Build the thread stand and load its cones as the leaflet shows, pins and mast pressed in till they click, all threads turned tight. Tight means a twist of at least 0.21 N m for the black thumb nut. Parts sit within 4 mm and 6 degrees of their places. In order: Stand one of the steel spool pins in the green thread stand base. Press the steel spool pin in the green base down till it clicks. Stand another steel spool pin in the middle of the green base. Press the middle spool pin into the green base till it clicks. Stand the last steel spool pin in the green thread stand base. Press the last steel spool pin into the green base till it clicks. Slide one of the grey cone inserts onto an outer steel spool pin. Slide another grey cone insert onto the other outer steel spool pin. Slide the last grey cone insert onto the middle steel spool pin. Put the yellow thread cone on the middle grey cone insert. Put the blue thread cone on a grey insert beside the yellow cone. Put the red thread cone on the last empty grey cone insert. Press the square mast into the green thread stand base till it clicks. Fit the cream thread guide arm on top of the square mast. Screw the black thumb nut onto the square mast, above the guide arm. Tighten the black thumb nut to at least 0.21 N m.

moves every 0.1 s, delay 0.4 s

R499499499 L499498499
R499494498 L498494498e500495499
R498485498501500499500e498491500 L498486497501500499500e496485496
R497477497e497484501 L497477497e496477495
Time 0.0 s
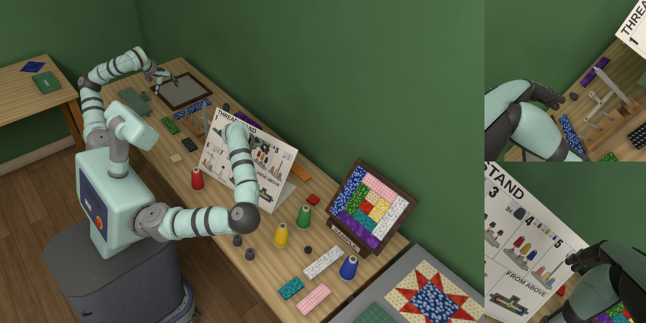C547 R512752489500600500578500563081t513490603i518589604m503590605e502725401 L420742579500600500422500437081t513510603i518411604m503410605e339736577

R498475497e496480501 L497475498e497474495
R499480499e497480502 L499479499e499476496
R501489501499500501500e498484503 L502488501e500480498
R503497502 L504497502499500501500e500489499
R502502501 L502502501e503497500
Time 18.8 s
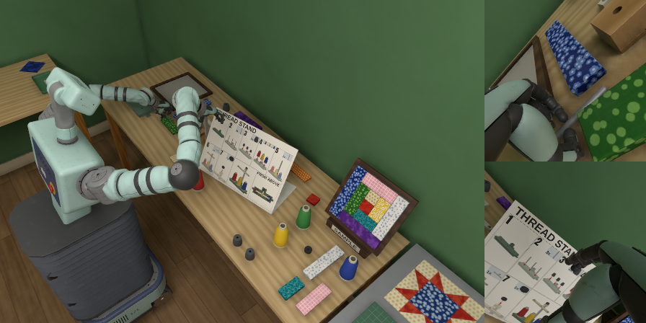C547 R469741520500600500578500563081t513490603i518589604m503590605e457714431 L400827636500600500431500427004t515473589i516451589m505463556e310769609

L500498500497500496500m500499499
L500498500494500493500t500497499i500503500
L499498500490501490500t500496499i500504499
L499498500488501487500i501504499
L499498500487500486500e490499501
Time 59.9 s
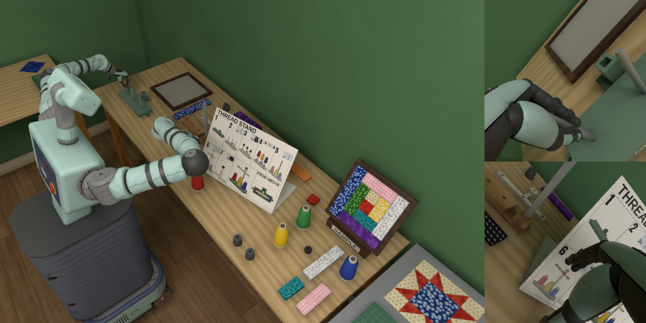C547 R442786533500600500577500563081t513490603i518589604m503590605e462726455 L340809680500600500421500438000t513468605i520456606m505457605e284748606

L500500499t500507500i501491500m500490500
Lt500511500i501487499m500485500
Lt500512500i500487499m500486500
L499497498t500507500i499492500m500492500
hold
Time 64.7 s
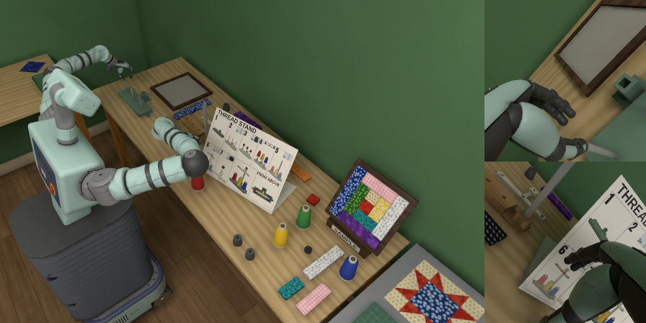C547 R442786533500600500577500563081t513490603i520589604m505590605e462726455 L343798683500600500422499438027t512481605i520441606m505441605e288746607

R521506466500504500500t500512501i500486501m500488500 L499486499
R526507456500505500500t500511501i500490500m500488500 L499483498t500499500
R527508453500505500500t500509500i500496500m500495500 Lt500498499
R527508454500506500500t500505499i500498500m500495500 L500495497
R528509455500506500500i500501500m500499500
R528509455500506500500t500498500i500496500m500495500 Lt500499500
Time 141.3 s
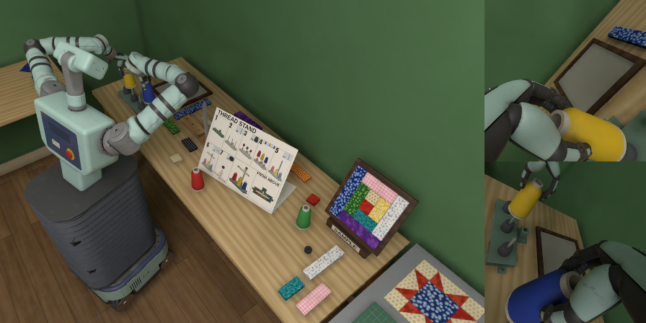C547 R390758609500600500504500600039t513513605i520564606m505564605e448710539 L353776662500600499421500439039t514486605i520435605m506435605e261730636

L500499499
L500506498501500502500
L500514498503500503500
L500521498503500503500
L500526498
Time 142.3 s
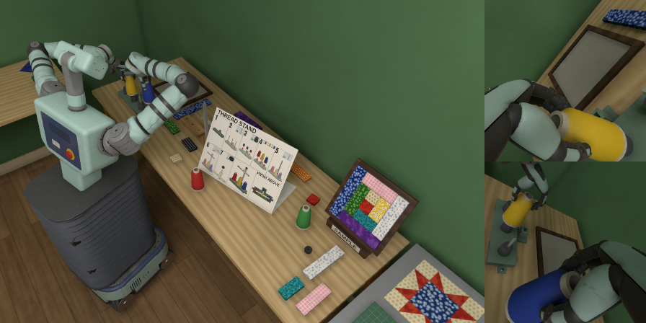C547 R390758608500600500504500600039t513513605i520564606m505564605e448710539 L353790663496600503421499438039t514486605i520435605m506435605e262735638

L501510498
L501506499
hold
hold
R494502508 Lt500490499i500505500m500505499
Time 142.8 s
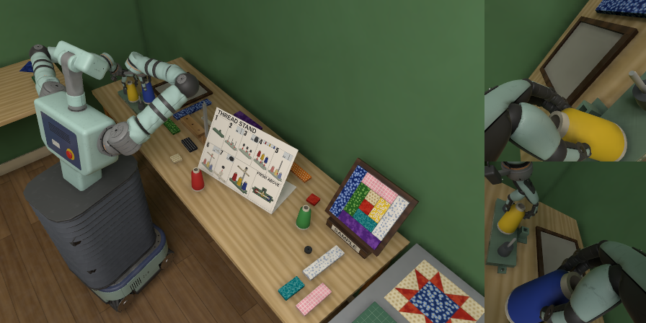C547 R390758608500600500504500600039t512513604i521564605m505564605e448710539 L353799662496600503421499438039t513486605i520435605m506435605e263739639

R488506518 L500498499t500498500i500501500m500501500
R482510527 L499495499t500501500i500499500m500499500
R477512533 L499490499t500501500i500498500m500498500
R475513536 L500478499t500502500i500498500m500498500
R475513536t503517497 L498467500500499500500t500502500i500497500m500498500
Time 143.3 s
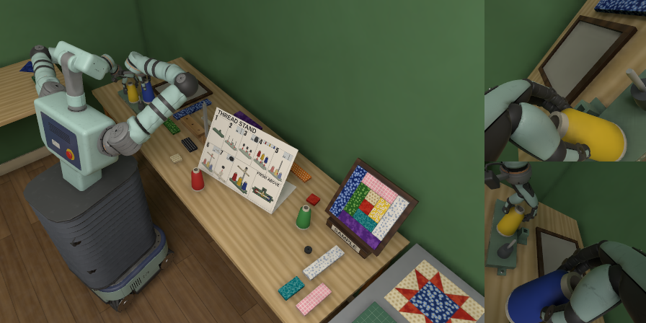C547 R388759612500600500504500600039t512513604i521564605m505564605e446710543 L353799662496600503421499438040t512487605i520435605m506435605e263739640

R475514536 L487465508499494499500t500507500i500493500m500493500
R476514536501500499500 L476470517499489498500t500507500i500493500m500493500
R477513533 L471486520499487498500
R481513528 L471502520499487498500
R489514517 L477508516499489499500
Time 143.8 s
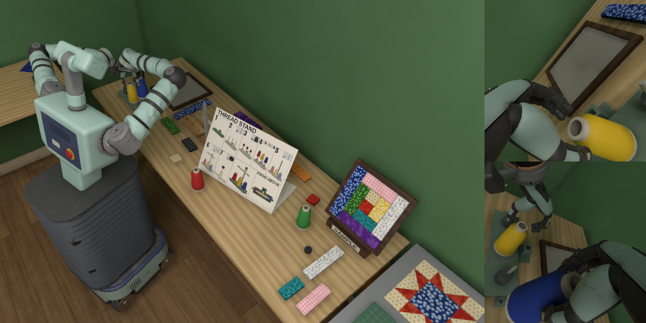C547 R375768633500600499504501600039t513513605i521564605m505564605e430716561 L350788664497600503424499435048t512491605i520431605m506431606e260734637

R496513506 L486507510499493499500
R500507500 L494503504
L498500499500499500500
R499498498501499500500
L500498499
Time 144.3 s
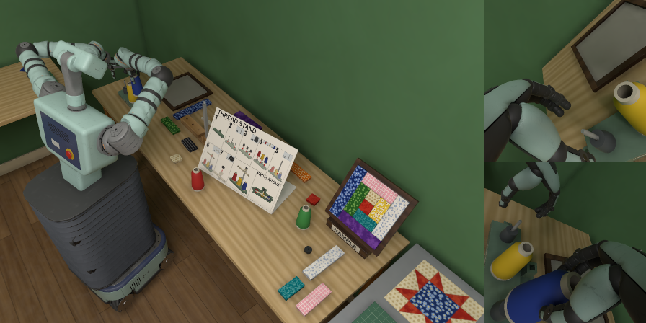C547 R366776645501600499504501600039t513513605i521564605m505564605e419722570 L337787674500600500439500421058t512496605i520426605m506425605e253731631

R500498499
R501499499
R500507499
R499517499500500501500
R499524499
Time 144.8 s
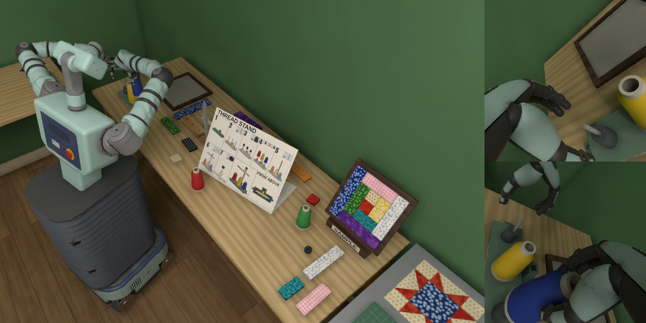C547 R366777646501600500503500600039t513513605i521564605m505564605e419723570 L337788675500600500439500420058t512496605i520426605m506425605e253731631

R499527499500500500500t500517497m500493499
R500526498e499521505
R500523498 L500498498
R500518498
R500514498
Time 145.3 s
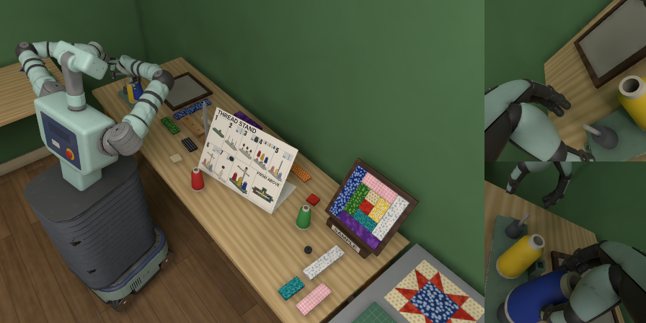C547 R366785646500600500503500600039t513513605i521564605m505564605e419727571 L337788675500600500439500421058t512496605i520426605m506425605e253731631

R500511498
R500509498
R500505499
hold
hold
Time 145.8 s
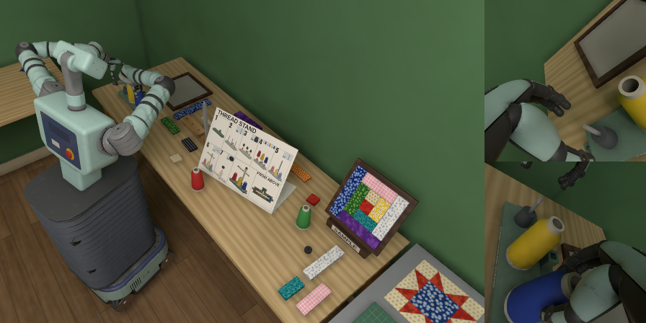C547 R366798646501600500503500600039t512513604i521564605m505564606e419736573 L337788675500600500439500421058t512496605i520426605m506425605e253730631

hold
R501498498t501509499i499495499m500496499
R501497498t500501500i500500501m500499500
R500493499t500499500i500501500m500501500
R500487499t500499500i500502500m500502500 L501497497
R503474498500501500500t500498500m500502500 L507494490501503500500
R510466496500504500500t500497500i500503500m500503500 L515491482501508500500
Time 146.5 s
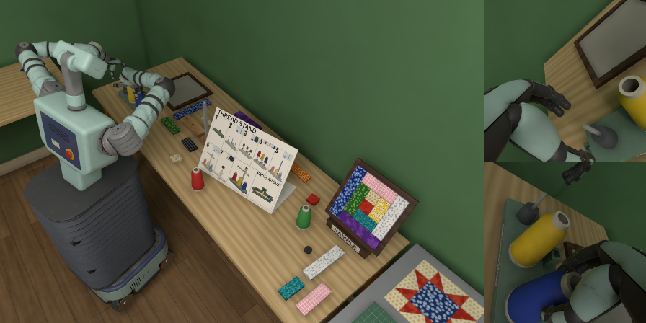C547 R366799646501600500503500600040t512512605i521565605m505565606e419737573 L337788675500600500439500421058t512496605i520426605m506425605e253730631

R527476493500510500500t500492500i500508500m500508500 L523489474500512500500
R544490491500516500500t500494500 L529488467499515500500
R552497491500519500500 L532489464500516500500e516501511
R552498489500519500500i499502500 L532491464500516500500
R548498483500519500500 L529493466500515500500
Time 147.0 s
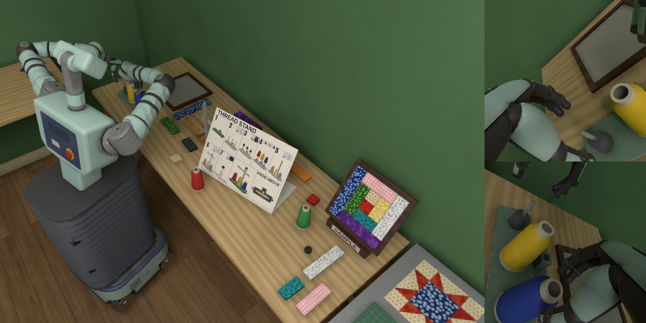C547 R369789645501600500508500600047t512509605i521568605m505568606e422729570 L341785670500600500433500426058t512496605i520426605m506425605e255731633

R544498476500519500500e524495482 L525495470500513500500
R540498468500519499500e523493480 L519497477500510500500
R537499463499519499500e521492479 L513498484499507500500
R536498462499519500500 L506498491
R536499461499519500500
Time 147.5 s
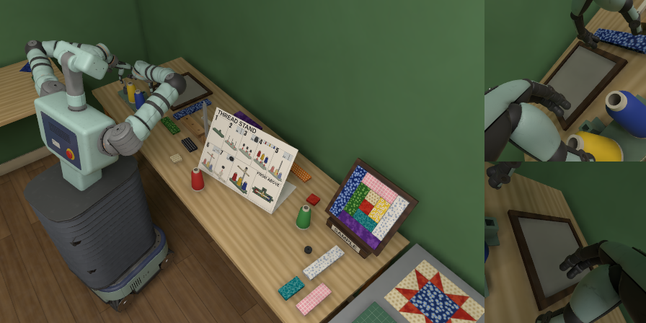C547 R396788639500600500542500591058t512504605i520575605m505574606e436725561 L358781652500600500415500448058t512496605i520426605m506425605e264732639

R537499461499519499500
R537499461499519500500
R535498460499519500500
R532495459499520500500
R525490457499520499500
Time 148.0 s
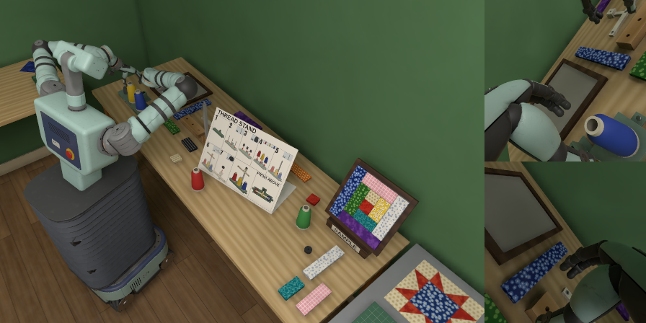C547 R416787619500600500571500570058t512504605i520575605m505574606e448720547 L362781646500600500411500455058t512496605i520426605m506425605e267733640

R519485455499519499500
R514481454500519500500
R512479453499519500500
R511480455499518500500
R509482459499516500500
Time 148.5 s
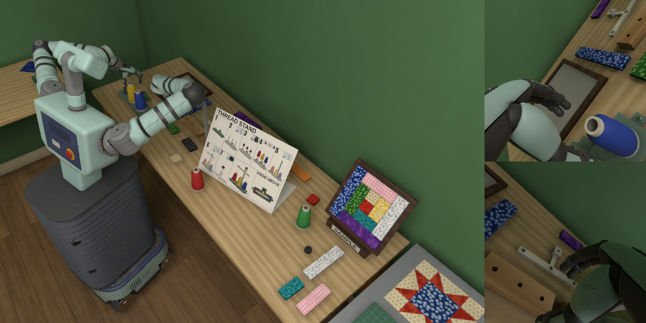C547 R433785597500600500592500540058t512504605i520575605m505574606e455714530 L362781646500600500411500455058t512496605i520426605m506425605e267733640

R507485468499513500500
R504489479499509500500
R502494489
hold
hold
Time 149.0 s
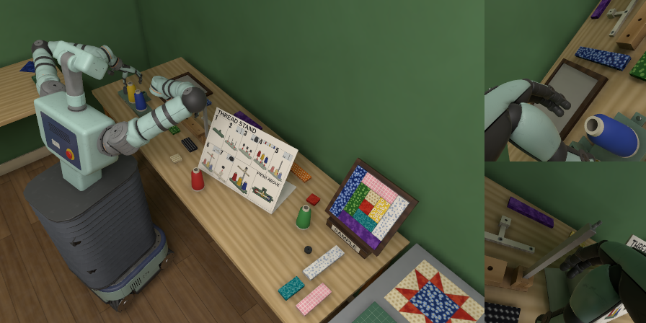C547 R439775574500600501600500509058t512504605i520575605m505574606e457708512 L362781646500600500411500455058t512496605i520426605m506425605e267733640

hold
hold
hold
R499499499
hold
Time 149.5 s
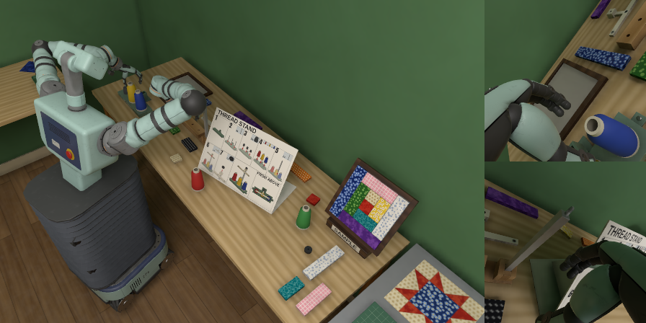C547 R440773570500600500600500503058t512504605i520575605m505574606e457707510 L362781646500600500411500455058t512496605i520426605m506425605e267733641

hold
B500499499
B497492492
R500499499 L500498499 B492479478
B487465464
B483455454
B481450449
B481451450
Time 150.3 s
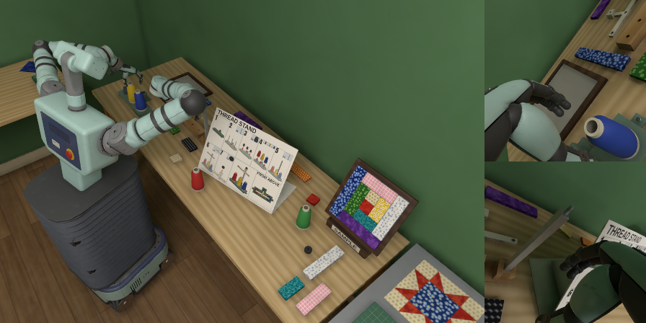C547 R442773567500600499600500502058t512504605i520575605m505574606e459707503 L365782645500600499410500457058t512496605i520426605m506425605e273733639

B484457456
B488469468
B494484483
hold
hold
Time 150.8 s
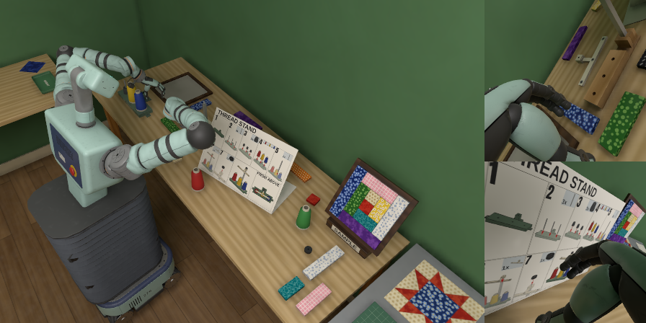C547 R463774521499600501599501484058t512504605i520575605m505574606e467707457 L401781611499600500404499473058t512496605i520426605m506425605e308733624

hold
hold
hold
hold
hold
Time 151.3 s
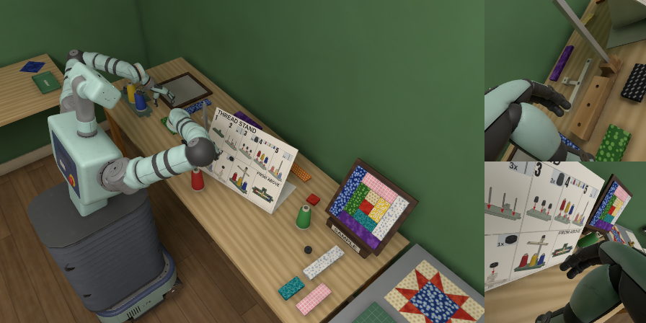C547 R465773512500600500598500480058t512504605i520575605m505574606e468707450 L408782605500600499403500477058t512496605i520426605m506425605e314733621

hold
R503499499500496500500 L505500489500501500500t500504500i500496500m500496500
R507499497500491500500 L511501475i500495500
R512499495500487500500 L517502464500502500500m500496500
R515498494500485500500 L521503456500503500500
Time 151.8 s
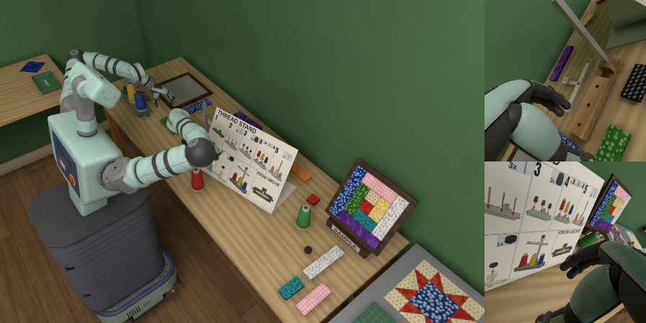C547 R466773511500600500598500480058t512504605i520575605m505574606e468707449 L408781603500600500403500477058t512496605i520426605m506425605e314733621

R516498494500483500500 L523503453500504500500
R516499495501483499500 L523504452500504500500
R516499495501483499500 L522504453500503499500
R516498495500482500500 L522503453500503499500
R515498495500482500500 L522503453500503500500
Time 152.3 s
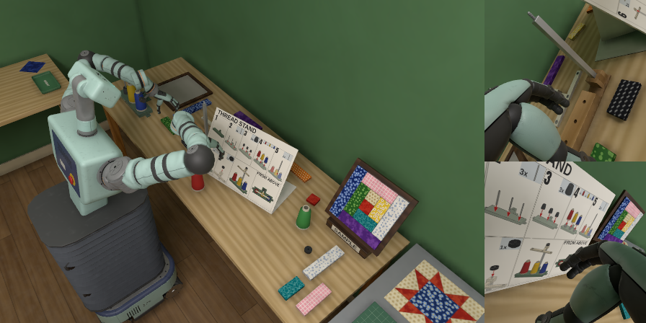C547 R472773510499600500600501501058t512504605i520575605m505574606e467710438 L416783587499600500402499481067t512500605i520421605m506421606e333736623

R515498495501483500500 L522504453500503500500
R515498495501483500500 L522504453500504499500
R515499496500483500500 L522504453500504499500
R514499496500485499500 L521503454499503499500
R512498497500487499500 L521503454499503499500
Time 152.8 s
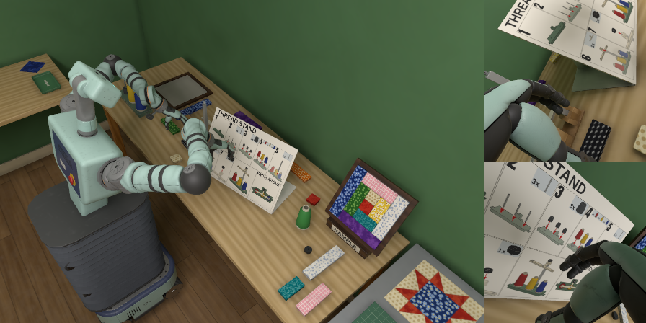C547 R481774508500600500594500534058t512504605i520575605m505574606e464716424 L429786561499600500401499487067t512500605i520421605m506421606e362738615

R508498498500489500500 L522504454499504500500
R505498498500493500500 L522504455500504500500
R502498499501497500500 L520503458500503499500
L517502463499502499500
L513501472499502499500
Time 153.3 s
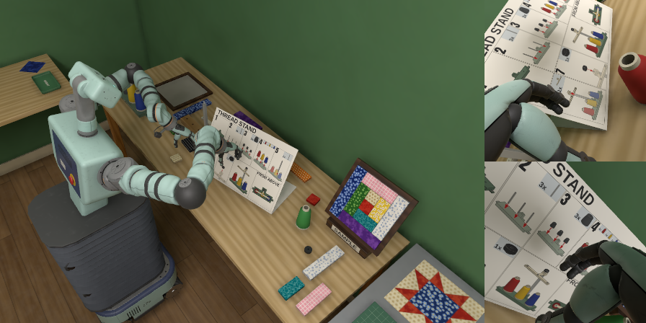C547 R489774505500600500581500559058t512504605i520575605m505574606e461719417 L442789535499600500400499494067t512500605i520421605m506421606e385740598

L508500482
L503499492
L500498498
L499498500
hold
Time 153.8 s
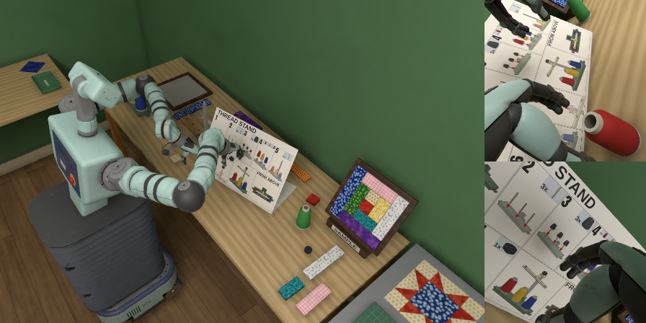C547 R490774505500600501578500563058t512504605i520575605m505574606e461720417 L451791515499600500400499498067t512500605i520421605m506421606e396741582

hold
hold
L498499501
R498498500499500500500
hold
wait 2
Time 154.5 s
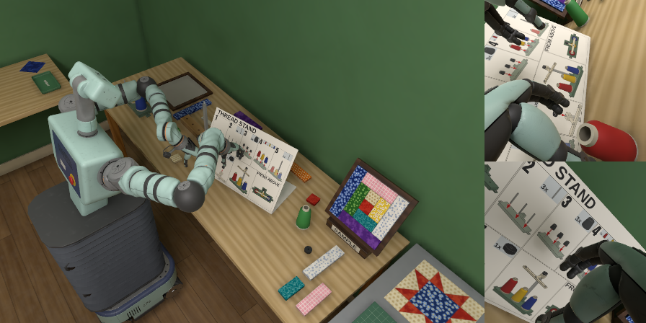C547 R490774505500600501578500563058t512504605i520575605m505574606e461720417 L452791514500600500400500498067t512500605i520421605m506421606e396741582

L498507499t500496500i500506500m500505500
L497515498
L498520499m500505500
L498522500t500496500
L498519500i500503500m500502499
L498513500t500499500i500501500m500501500
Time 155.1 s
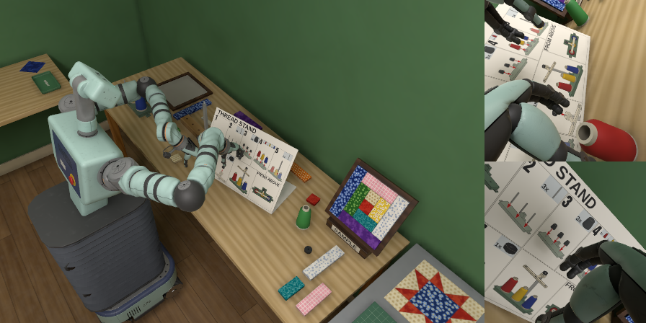C547 R490773505500600500578500563058t512504605i520575605m505574606e461720417 L452794514500600500400499498063t512499605i520424605m506423606e397744582

Lt500498500i500502500m500502500
L499500500t500499500i500499500m500500501
L499499500m500499500
Lm500499500
Lt500499500i500503500m500503500
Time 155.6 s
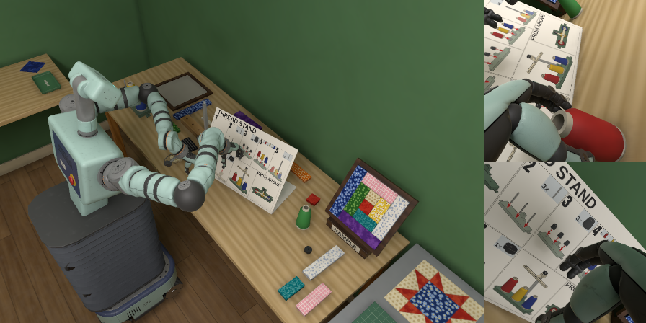C547 R490773505500600500578500563058t512504605i520575605m505574606e461720417 L452804514499600500400499498055t512495605i520428605m506427605e397750581

Lt500496500i500505500m500505500
Li500505500m500505500
Lt500496500i500505500m500505500
Lt500496500i500505500m500505500
Lt500496500i500505500m500506500
Lt500501500i500499500m500501500
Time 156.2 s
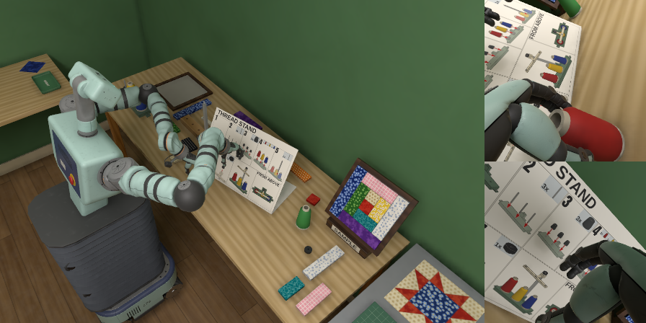C547 R490773505500600500578500563058t512504605i520575605m505574606e461720417 L452804514500600500400500498049t512492605i520431605m506430606e397750581

Lt501494499i500502500m500503499
Lt501488498i499505499m500505498
Lt501483497i499508499m500508498
Li499508499
Lt501483498i499510499m500510498
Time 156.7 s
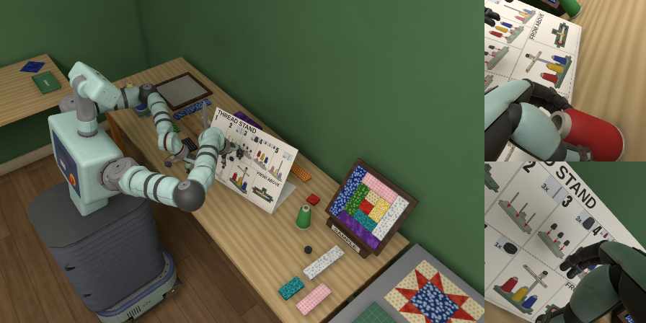C547 R490773505500600500578500563058t512504605i520575605m505574606e461720417 L452804514500600500400500498042t513489605i520434605m506435606e397750581

hold
Lt501484497
hold
L498497500
L497487502
L495476506
L487472518500498500500
L478472531500495500500
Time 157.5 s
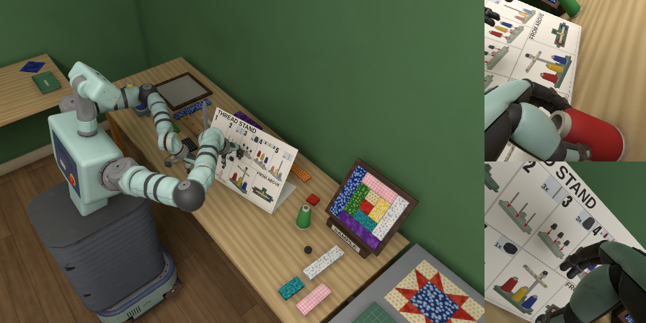C547 R490773505500600500578500563058t512504605i520575605m505574606e461720417 L452804514500600500400500498039t513488604i520436605m506436606e397750581

L472473539500494500500
R498498501 L470474542500494500500
L470475542500493501500
L470475542500493501500
L470475541501494501500t500482497i499508499
